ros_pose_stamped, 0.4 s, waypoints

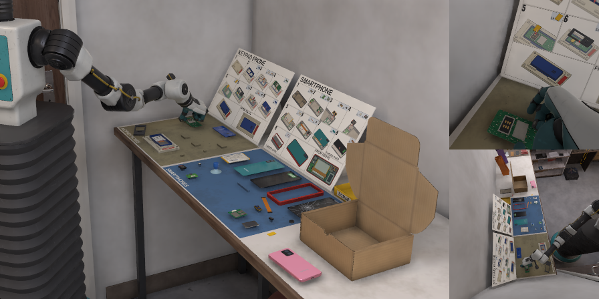R 693 -352 18, 31 29 -90, 69 -72 0, 29, tips 16 16 107, 16 77 107, 6 44 74, -10 40 66, -21 39 60. Base. Camera -1772 -1215 956, 89 26 -38, 29 -96 1
pose: {position: {x: 0.6930, y: -0.3524, z: 0.0176}, orientation: {x: -0.906, y: -0.363, z: -0.204, w: 0.080}}
gripper: {position: 0.0294}
thumb: {thumb_x: 0.0159, thumb_y: 0.0161, thumb_z: 0.1071}
index: {index_x: 0.0161, index_y: 0.0774, index_z: 0.1075}
middle: {middle_x: 0.0060, middle_y: 0.0436, middle_z: 0.0741}
ring: {ring_x: -0.0099, ring_y: 0.0403, ring_z: 0.0660}
little: {little_x: -0.0214, little_y: 0.0389, little_z: 0.0598}
base: {forward: 0.0000, left: 0.0000, turn_left: 0.000}

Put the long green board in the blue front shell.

pose: {position: {x: 0.6930, y: -0.3532, z: 0.0045}, orientation: {x: -0.906, y: -0.363, z: -0.205, w: 0.080}}
gripper: {position: 0.0291}
thumb: {thumb_x: 0.0162, thumb_y: 0.0157, thumb_z: 0.1064}
middle: {middle_x: 0.0063, middle_y: 0.0436, middle_z: 0.0750}
ring: {ring_x: -0.0100, ring_y: 0.0403, ring_z: 0.0665}
little: {little_x: -0.0211, little_y: 0.0389, little_z: 0.0603}
base: {forward: 0.0001, left: 0.0000, turn_left: 0.000}
